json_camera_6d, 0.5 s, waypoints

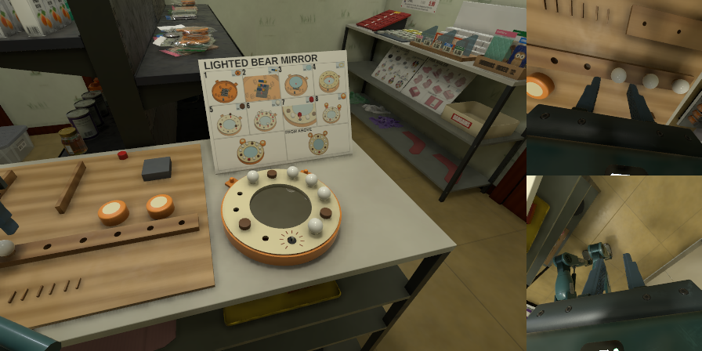R 386 167 258, 0 78 63, 93 22 -28, 30. L -481 95 455, 0 78 63, -98 13 -15, 44. Base. Head 17 39. Camera 449, 0 -78 -63
{"right": {"position": [0.386, 0.167, 0.258], "rotation": [0.357, -0.586, 0.727, 0.934, 0.223, -0.279], "gripper": 0.030}, "left": {"position": [-0.481, 0.095, 0.455], "rotation": [0.199, 0.619, -0.760, -0.980, 0.129, -0.151], "gripper": 0.044}, "base": [0.000, 0.000, 0.000], "head": [0.301, 0.682]}

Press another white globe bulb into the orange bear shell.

{"right": {"position": [0.387, 0.167, 0.258], "rotation": [0.357, -0.586, 0.727, 0.934, 0.223, -0.279], "gripper": 0.030}, "left": {"position": [-0.489, 0.104, 0.456], "rotation": [0.232, 0.615, -0.754, -0.973, 0.150, -0.176], "gripper": 0.044}, "base": [0.000, 0.000, 0.000], "head": [0.299, 0.682]}
